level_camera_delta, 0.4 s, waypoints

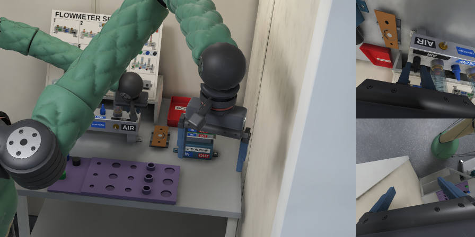R 114 707 958, 0 100 0, -96 0 28, 110. L -84 1139 1810, 3 81 58, -100 -1 8, 26. Base. Camera 1272, 4 54 84, 100 -7 0

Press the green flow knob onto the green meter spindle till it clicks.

R500500500 L498486489499500500501 B500500500
